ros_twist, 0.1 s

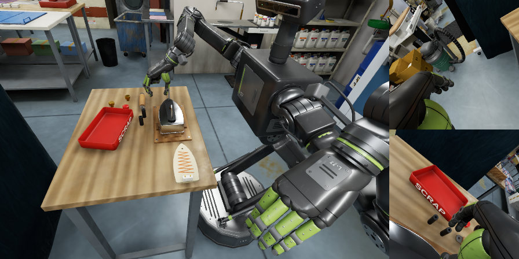R 443 -117 998, 2 0 -100, 100 -2 2, 44, tips 15 17 125, 24 76 126, 6 76 125, -10 40 66, -21 39 59. L 270 480 1099, 1 0 -100, -97 -26 -1, 96, tips 15 12 123, 21 -106 124, 4 -106 125, -13 -107 122, -28 -104 102. Base. Camera 462 596 1406, -20 -73 -65, -98 20 6

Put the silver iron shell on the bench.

right_twist: {linear: {x: -0.125, y: 0.093, z: 0.063}, angular: {x: -0.01, y: -0.02, z: -0.01}}
right_gripper: {position: 0.044}
right_thumb: {thumb_x: 0.000, thumb_y: 0.000, thumb_z: 0.000}
right_index: {index_x: 0.000, index_y: 0.000, index_z: 0.000}
right_middle: {middle_x: 0.000, middle_y: 0.000, middle_z: 0.000}
right_ring: {ring_x: 0.000, ring_y: 0.000, ring_z: 0.000}
right_little: {little_x: 0.000, little_y: 0.000, little_z: 0.000}
left_twist: {linear: {x: 0.000, y: 0.000, z: 0.000}, angular: {x: 0.00, y: 0.00, z: 0.00}}
left_gripper: {position: 0.096}
left_thumb: {thumb_x: 0.000, thumb_y: 0.000, thumb_z: 0.000}
left_index: {index_x: 0.000, index_y: 0.000, index_z: 0.000}
left_middle: {middle_x: 0.000, middle_y: 0.000, middle_z: 0.000}
left_ring: {ring_x: 0.000, ring_y: 0.000, ring_z: 0.000}
left_little: {little_x: 0.000, little_y: 0.000, little_z: 0.000}
cmd_vel: {linear: {x: 0.000, y: 0.000}, angular: {z: 0.00}}
